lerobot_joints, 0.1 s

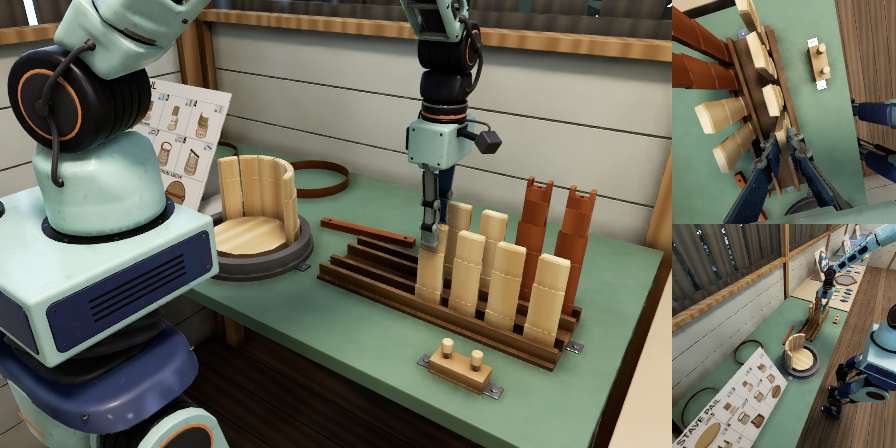R joints 68 43 46 111 -44 45 -87, 419 -238 149, 0 0 -100, -100 -1 0, 14. Torso joints 435. Base. Camera -274 -572 545, 71 54 -45, 60 -80 -1
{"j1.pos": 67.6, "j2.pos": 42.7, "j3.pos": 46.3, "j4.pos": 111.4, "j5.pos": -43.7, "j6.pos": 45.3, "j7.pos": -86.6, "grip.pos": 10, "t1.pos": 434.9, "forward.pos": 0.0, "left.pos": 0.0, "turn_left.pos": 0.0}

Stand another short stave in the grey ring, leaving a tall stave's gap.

{"j1.pos": 68.4, "j2.pos": 41.6, "j3.pos": 47.3, "j4.pos": 111.4, "j5.pos": -42.6, "j6.pos": 46.3, "j7.pos": -87.4, "grip.pos": 0, "t1.pos": 435.0, "forward.pos": 0.0, "left.pos": 0.1, "turn_left.pos": 0.0}
